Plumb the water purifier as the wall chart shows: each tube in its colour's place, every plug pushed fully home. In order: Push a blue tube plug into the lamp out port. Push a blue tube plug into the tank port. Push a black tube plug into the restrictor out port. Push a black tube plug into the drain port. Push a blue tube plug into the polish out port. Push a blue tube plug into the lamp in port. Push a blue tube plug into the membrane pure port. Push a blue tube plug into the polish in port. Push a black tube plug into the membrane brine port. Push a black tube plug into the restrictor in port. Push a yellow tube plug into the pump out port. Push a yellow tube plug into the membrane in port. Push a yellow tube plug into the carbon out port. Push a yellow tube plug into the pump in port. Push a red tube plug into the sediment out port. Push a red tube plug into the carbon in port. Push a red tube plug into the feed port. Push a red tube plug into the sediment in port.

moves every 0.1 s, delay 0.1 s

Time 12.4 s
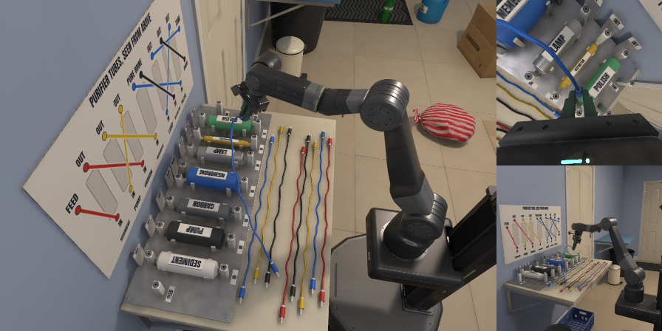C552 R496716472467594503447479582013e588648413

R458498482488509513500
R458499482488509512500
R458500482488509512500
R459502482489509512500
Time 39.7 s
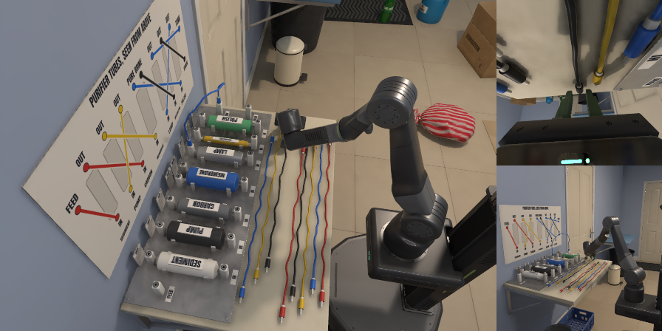C552 R545745496514571569402500520025e593645413

R501504499
hold
hold
R501499499500500500475
hold
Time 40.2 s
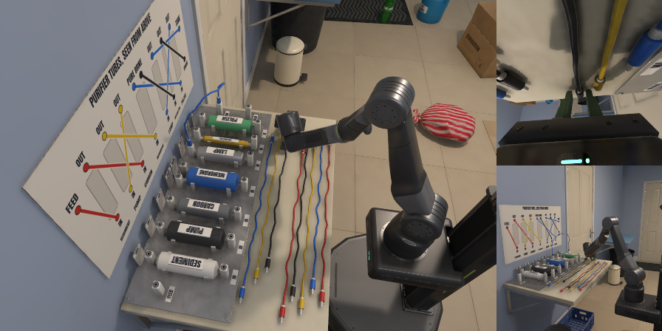C552 R545746496514571569402500520025e592646414

hold
hold
hold
hold
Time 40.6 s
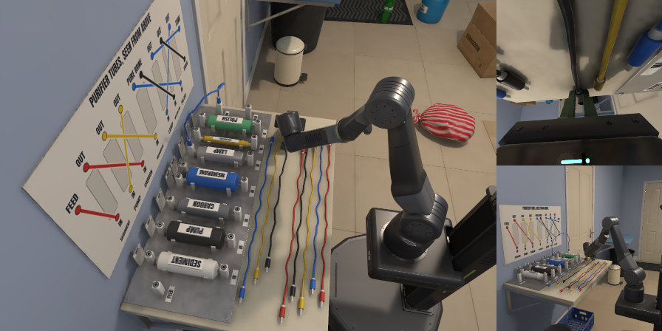C552 R545746496514571569402500520013e592646414

R501496500
R501486503499501501500
R502474506497503503500
R503467507493505507500
R502465508490508510500
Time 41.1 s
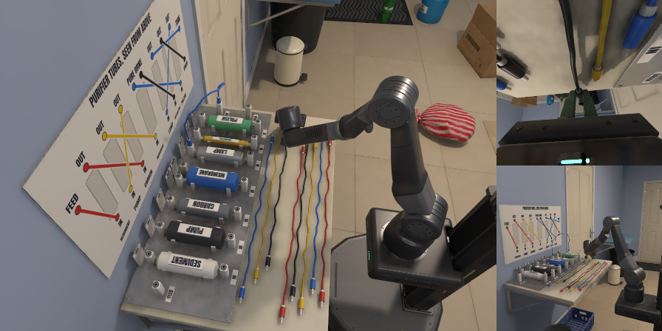C552 R546741498514572567402498522013e595644413

R502465509488509511500
R500467509488509511500
R493472508488508511500
R483480505488508511500
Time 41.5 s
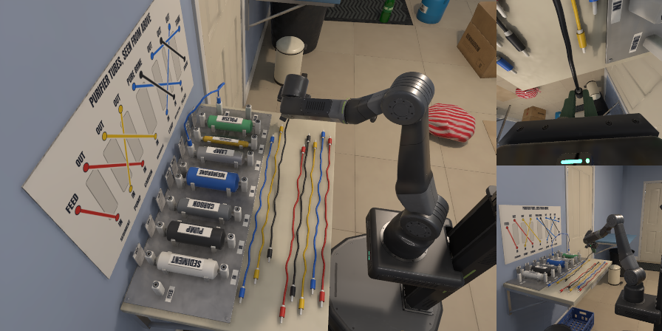C552 R546726502509585553407488535013e602641413

R473488497488509511500
R466493489488509511500
R463495484488508511500
R463494483488508512500
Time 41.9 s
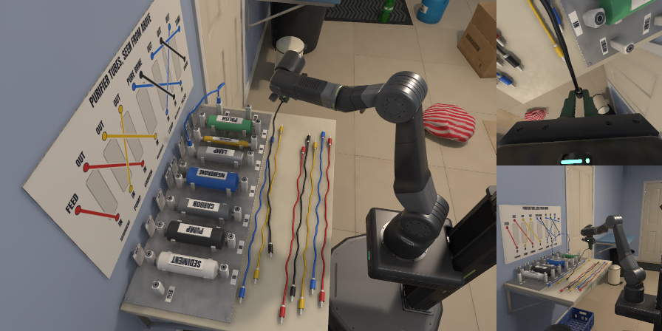C552 R535720501500593536416481550013e598644416

R463494483488509512500
R464494483488509512500
R463495483488508512500
R463495484488508512500
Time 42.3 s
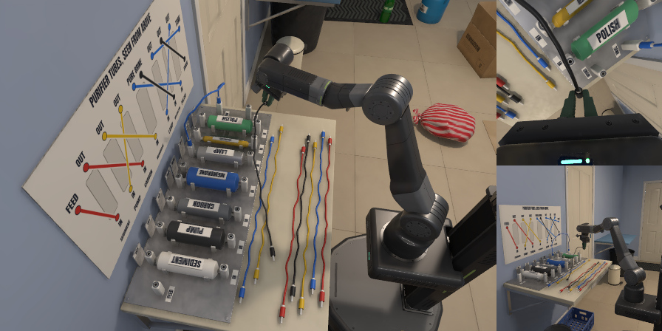C552 R518718494486597519427477565013e592648419

R463496484488509511500
R462496484488509511500
R462496485488509512500
R462497486488509512500
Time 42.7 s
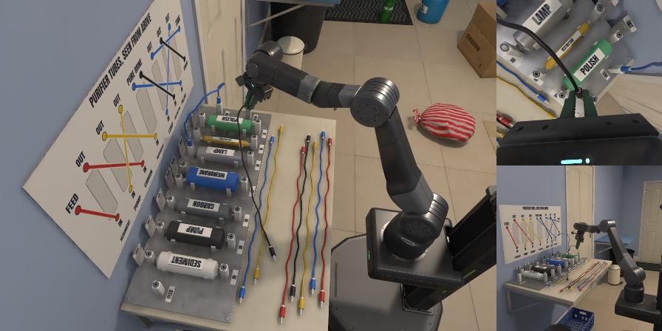C552 R501716488471596504440479577013e585653422

R462497486488508512500
R462497487488508512500
R462498488488509512500
R461499488488509512500
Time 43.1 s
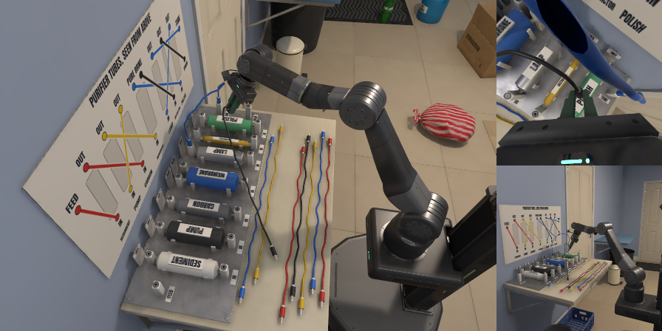C552 R484716482455589492454485588013e580658424

R461501489488509512500
R463503489489509512500
R467506490490508511500
R471508492491506509500
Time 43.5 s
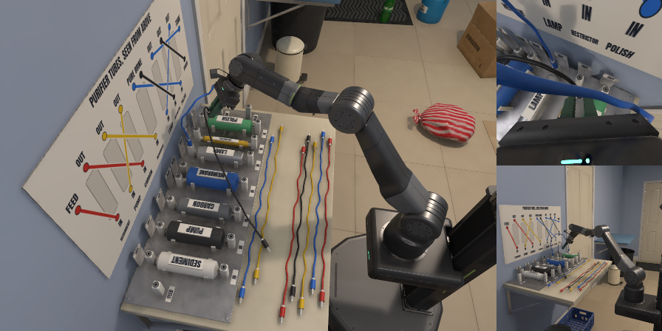C552 R466716477439578484469494595013e574664426

R478508494495504505500
R485509495
R493504497
R498502499
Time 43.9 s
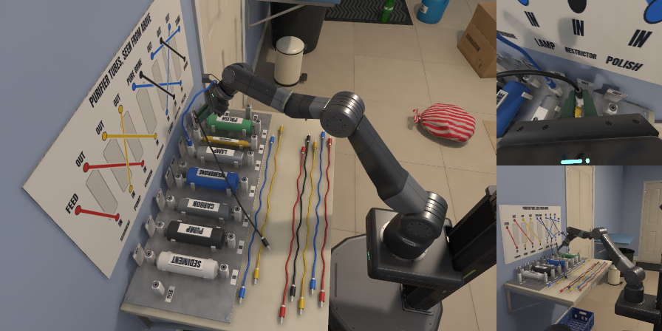C552 R456720475432571482475500597013e569669427

R500499499
hold
hold
hold
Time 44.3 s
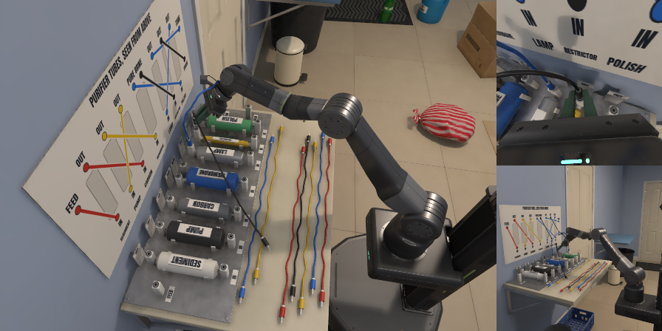C552 R455721475432571483475500597013e568670427

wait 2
R500503498498501502500
R500507498497502503500
R501509499
R500509499
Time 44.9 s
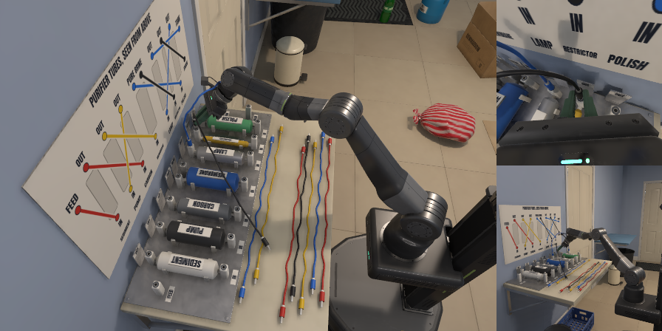C552 R455723474430569482476502597013e569669427

R500511499
R500513499
R500516498
R499516498
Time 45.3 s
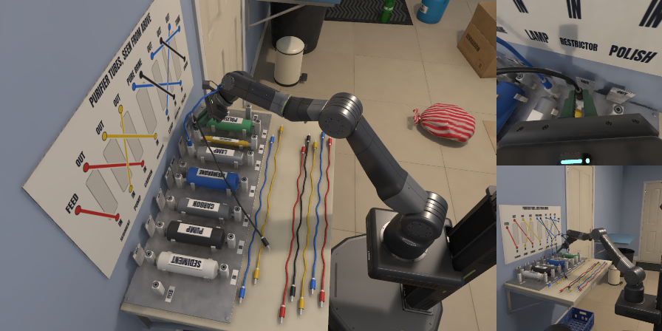C552 R454727475429568482477501597013e568670427

R499515498
R499511498499500498500
hold
hold
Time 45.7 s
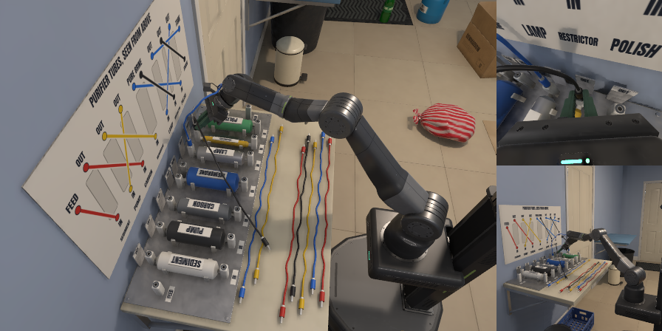C552 R454729475428567482477501597013e568670428

R501506498
R502501499500500498511
R502500499
hold
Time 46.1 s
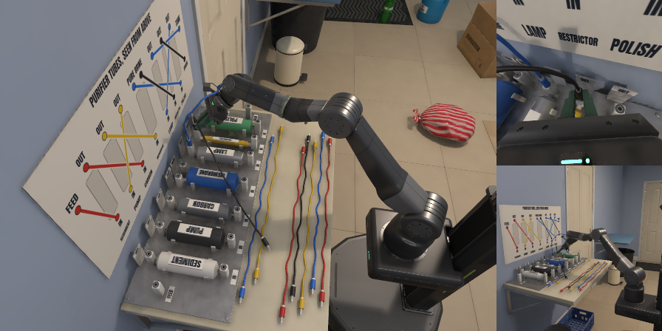C552 R454728475428567482477501597013e569670428

hold
hold
hold
R503497499
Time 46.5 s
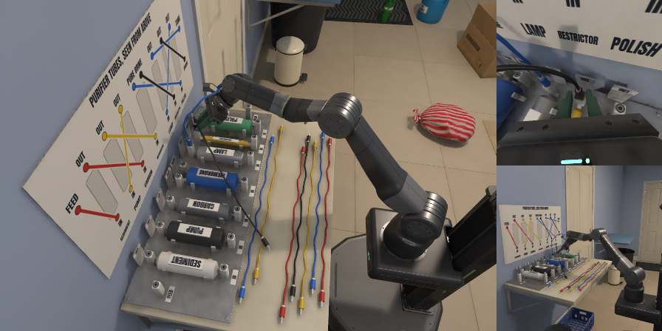C552 R455729475429568482477502597024e568670428

R512490502
R523482505500501499500
R535481505498505494500
R542485499496509489500
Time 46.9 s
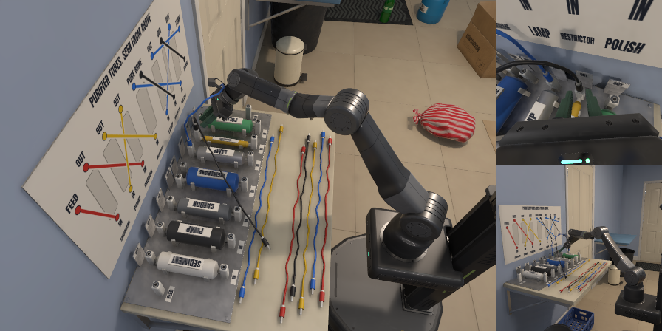C552 R462724476430569483479503598024e572666427

R538492481495512487500
R531499462495513486500
R525502451495512486500
R523503450495512486500
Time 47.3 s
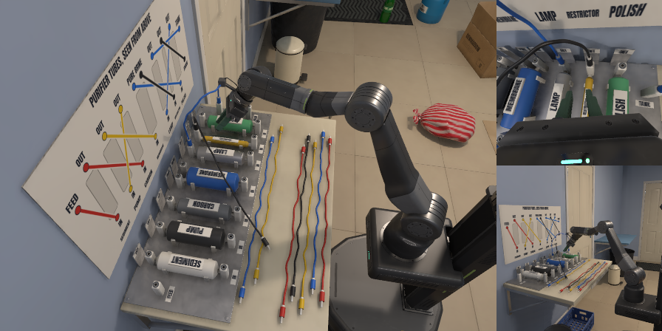C552 R477722466442580488498513599024e582654419

R522503450495512485500
R521503449495512485500
R521503449495512486500
R521503449495512486500
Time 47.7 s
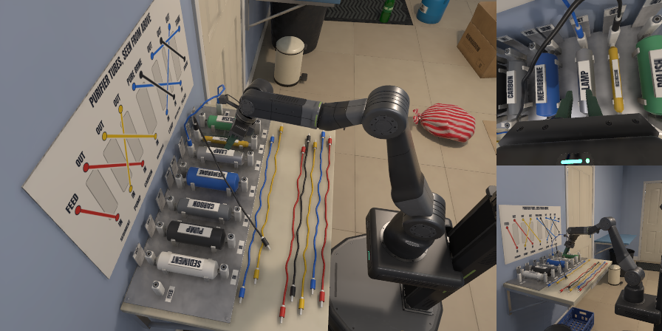C552 R486723444458590491520519596024e588646406

R521503449495512486500
R521503449495512486500
R521502449495512487500
R521502449495512487500
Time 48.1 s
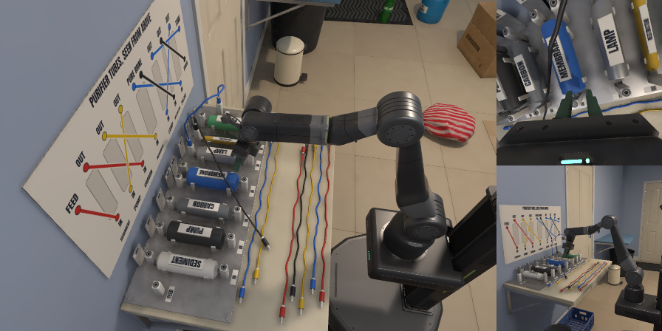C552 R495725422476597490541519589024e592642396

R521502449495512486500
R521502449495512486500
R521502449494512486500
R521502449494513486500
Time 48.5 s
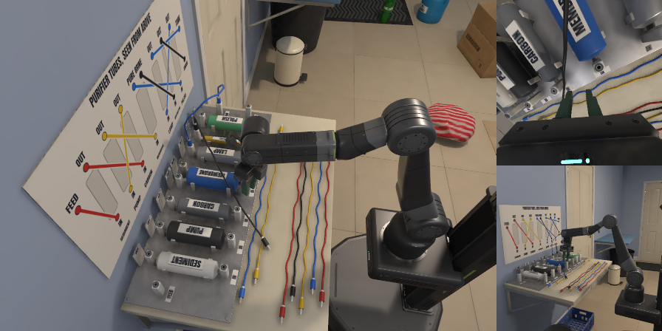C552 R504726399494599486561515578024e594640388

R520505449495513486500
R520507450495512487500
R519511454494511488500
R516515461495510489500
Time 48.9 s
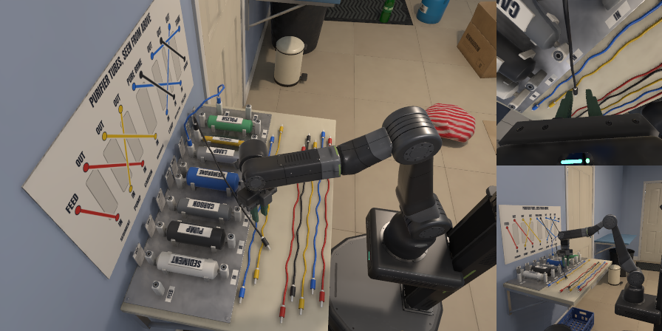C552 R512729377510597479577506564024e594641382

R511519474496507492500
R506519486497504495500
R503511495
hold
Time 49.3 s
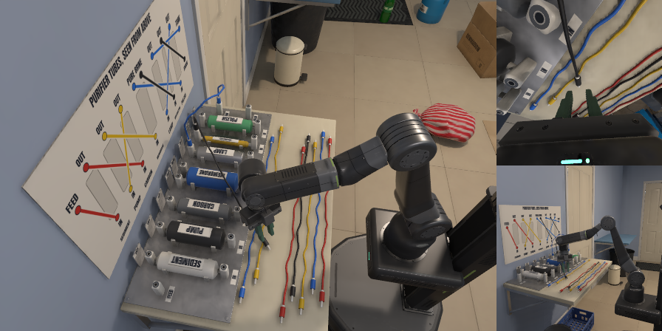C552 R516736367519594473583500556024e591642378

R501500500
hold
hold
hold
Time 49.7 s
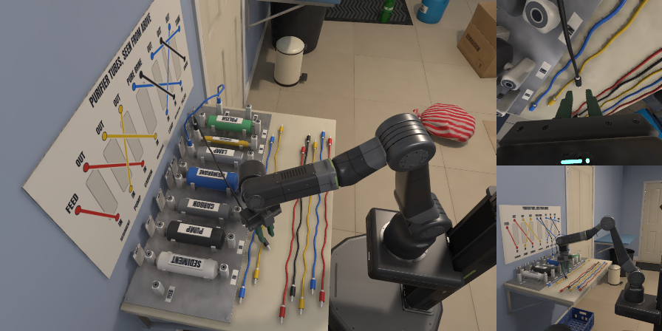C552 R516737366518594472583500556024e590643378

hold
hold
R501499501
R501499502
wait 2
R501500500
hold
R501504500
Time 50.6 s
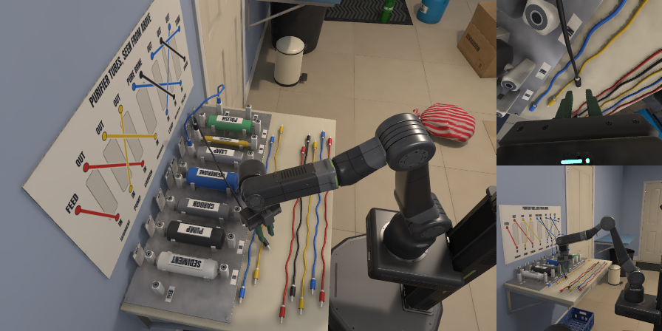C552 R516737367518594472583500556024e590643378

R500511500
R500516500500499500500
R501514501
R501511501
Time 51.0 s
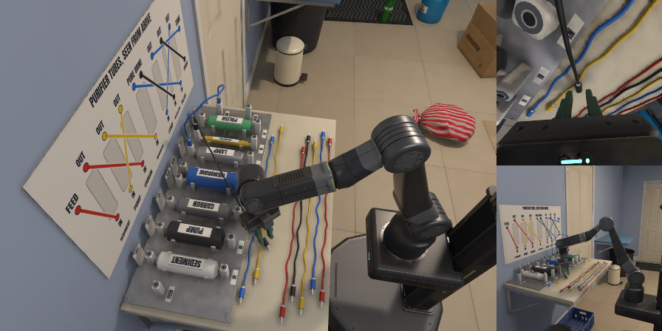C552 R516742367519594473582500557024e588644378

R501509500
R501506500
hold
hold
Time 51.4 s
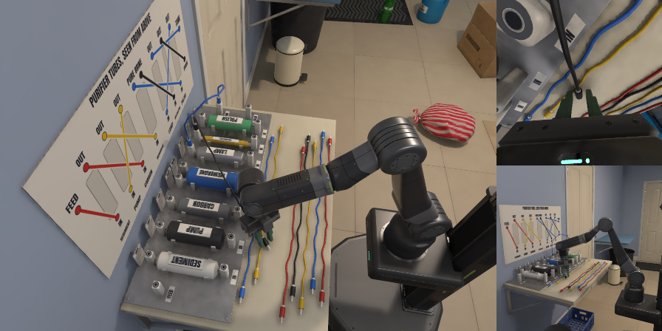C552 R516746367519594473582500557024e586645378

R501499500501500500475
hold
hold
hold
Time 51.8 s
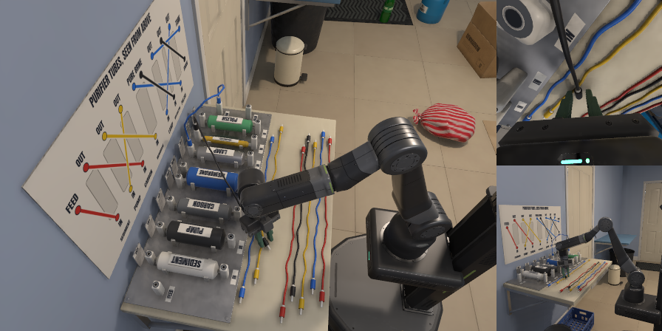C552 R516746367519595473582500557024e586645378

hold
hold
R501497501
R500485504500499501500
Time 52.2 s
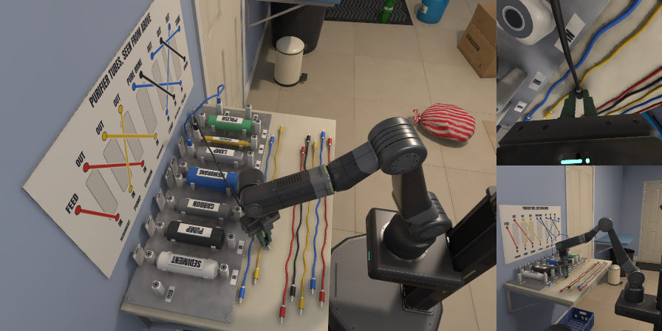C552 R516746367519595473582499557013e586645378

R500473509502498503500
R500468523505496508500
R499468537507493511500
R498475548508492513500
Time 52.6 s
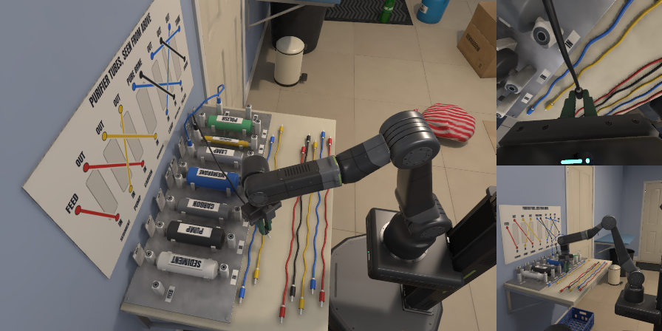C552 R516735374512597479579503561013e592641379

R497485553509492513500
R497490556510492513500
R497493557510492514500
R497493557510492514500
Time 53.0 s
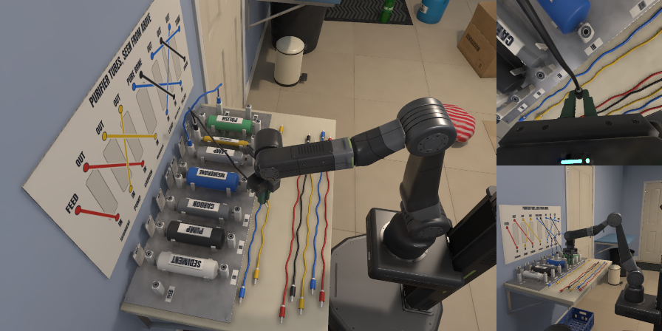C552 R514728398494600492570509571013e601637385

R498493557510492514500
R498493557510492514500
R497493556510492514500
R497492556510493514500
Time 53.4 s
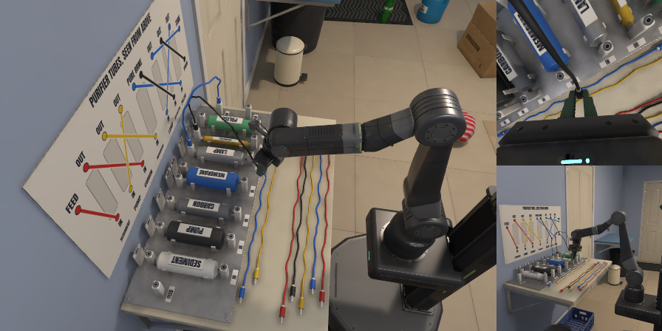C552 R513725423474596504558512581013e608635390

R497492556509493514500
R497491556509492514500
R497491556510492514500
R497491555510492514500
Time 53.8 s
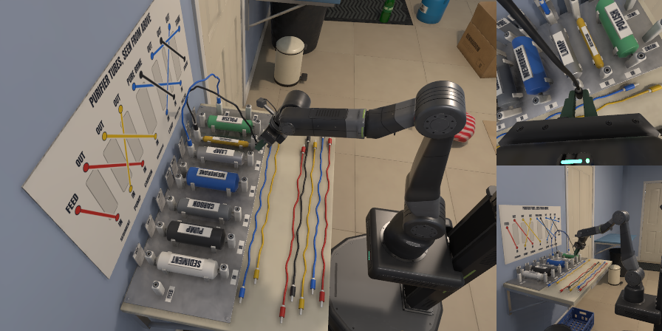C552 R511722447454588513545511589013e612634395

R497491555509492514500
R497491555509493513500
R497490554510493513500
R497490554510492514500
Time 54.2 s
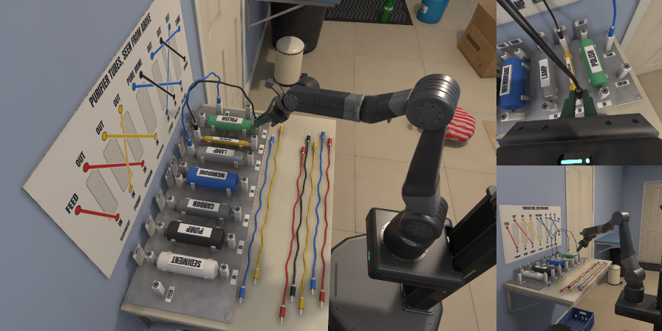C552 R510718472435574517532506594013e611635403

R497491554509493513500
R497492551505496508500
R496495546502498503500
R492502535
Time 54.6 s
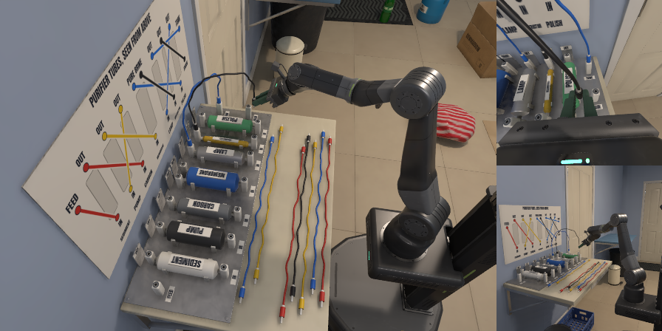C552 R508714495424562518524500597013e607639415

R489509523
R490513513
R494513506
R498508502
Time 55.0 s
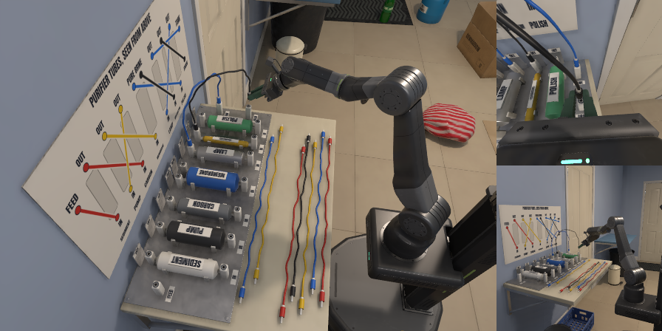C552 R504719505424562518523500597013e601645425

R500502500
R500500499
hold
hold
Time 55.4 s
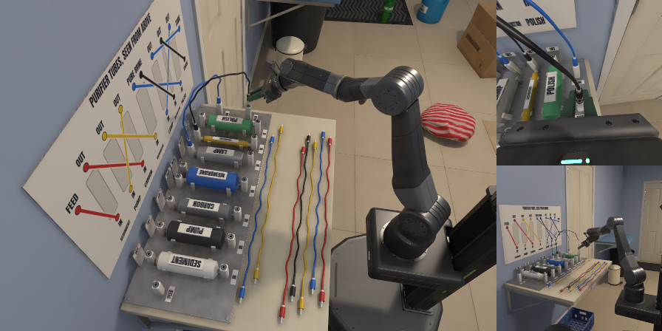C552 R503721506424562518523500597013e600646426

hold
hold
hold
R501498498
R501498497
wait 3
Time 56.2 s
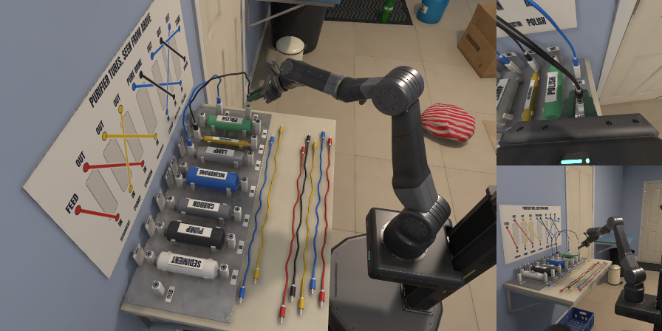C552 R503721505424562518523500597013e600646426

R501503498
R501507498
R500509498
R501509499
R501511499
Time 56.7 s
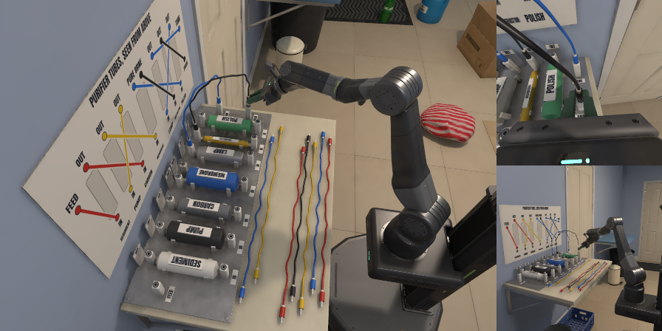C552 R503724505424562518523500597013e599647426

R500513499
R499516498500499499500
R499516498
R499515498
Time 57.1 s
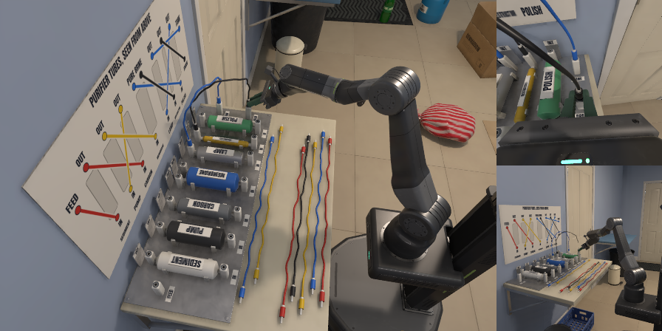C552 R503727505423561519523499597013e598648428

R499511498
hold
hold
R500506498
R501502498499500497512
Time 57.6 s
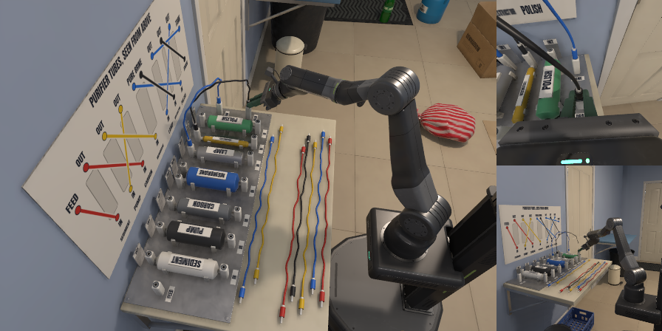C552 R503728505422560519523499597013e598648428

R502501498
hold
R501500499
R502497498
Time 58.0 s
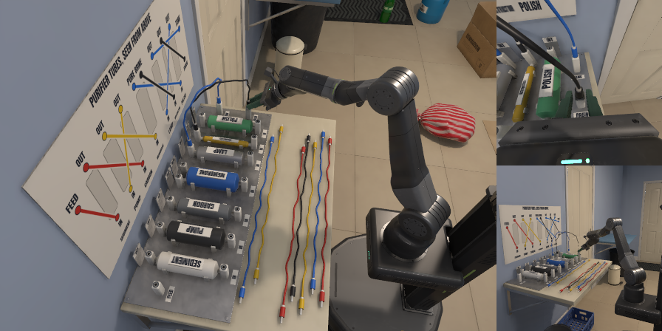C552 R503729505424562519523499597025e598648428

R510489495
R518480492501499499500
R520478491503496495500
R517481491506492490500
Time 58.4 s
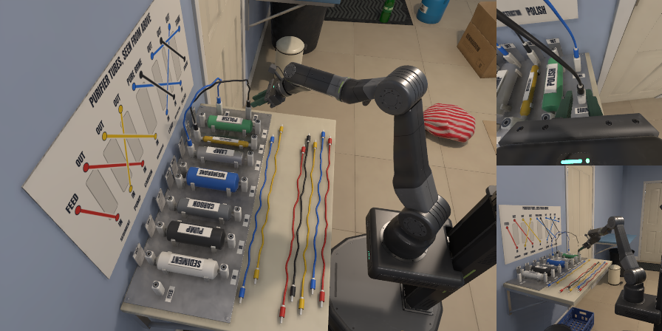C552 R508723503424563518522498598025e602645425

R514483490508491487500
R513483489508491487500
R513483487508490487500
R514483487509490487500
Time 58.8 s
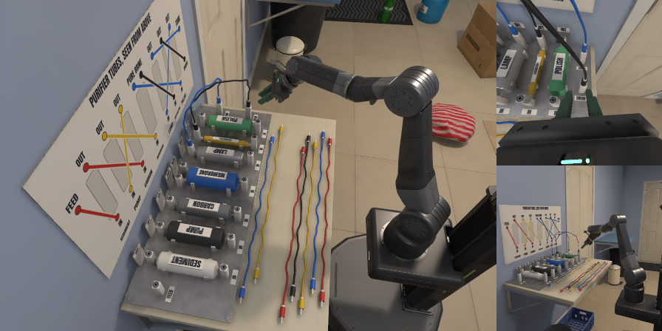C552 R515716499435574516506484599025e605642419

R516487487509490487500
R519492487508490487500
R523497489508490487500
R524500490508490487500
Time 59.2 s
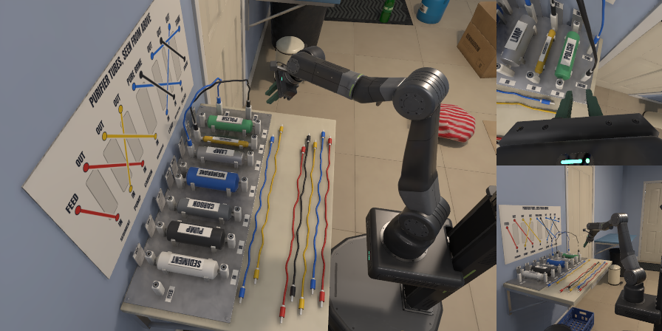C552 R522712494448584517487472595025e608639414

R524503490508491487500
R524505491509491487500
R525507492509490486500
R525508493508490486500
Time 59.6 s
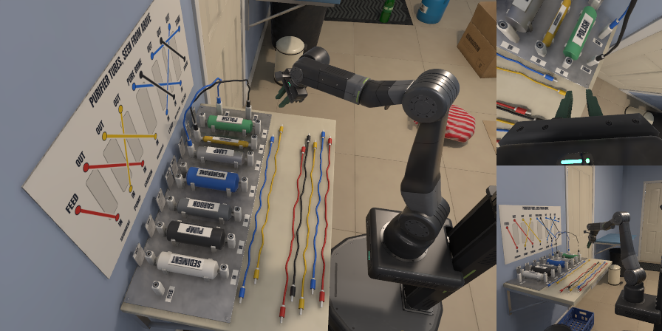C552 R533714490463590522467465587025e612636409

R524508494508491487500
R524508494508491487500
R524508494508490487500
R524507494509490487500
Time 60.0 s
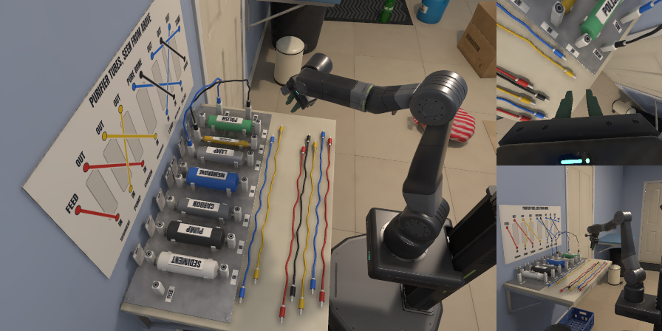C552 R543717488478593529447464577025e615635406

R524507493509490487500
R524507493508491487500
R524507494508491487500
R523507494508490487500
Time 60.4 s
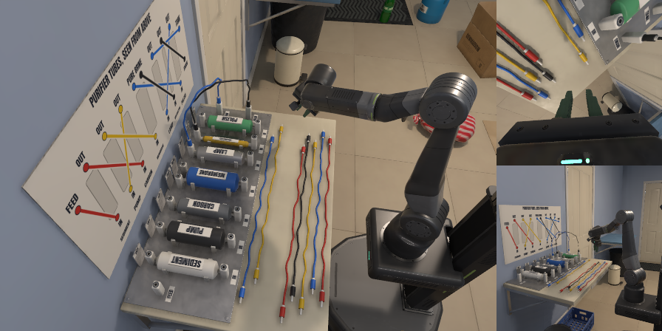C552 R554721485491592539429467563025e618633402

R523507494508490487500
R524507495509491487500
R523507495509491487500
R522508494508490487500
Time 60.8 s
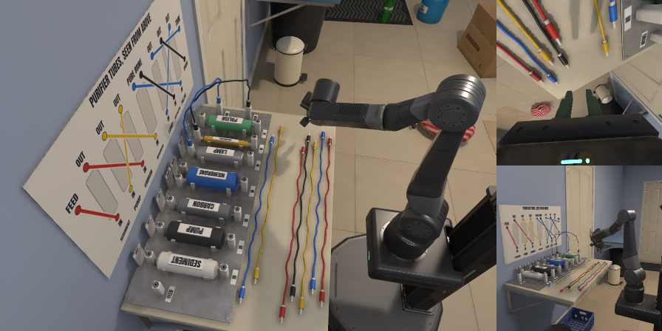C552 R564724483503587550415476547025e621632398

R521511495508490487500
R520512496509490487500
R517514497509491487500
R514517497508491487500
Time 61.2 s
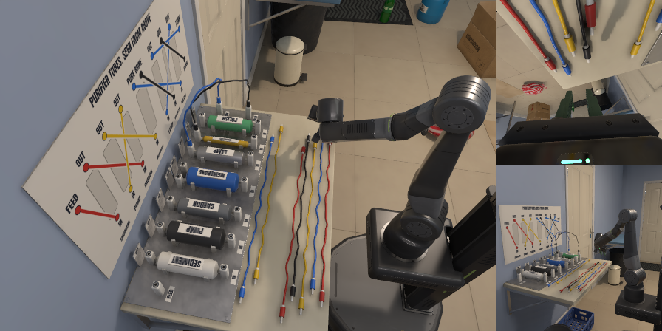C552 R573729481511578562406489531025e623632396

R509519498506493490500
R505518499504495494500
R503511499502497497500
hold
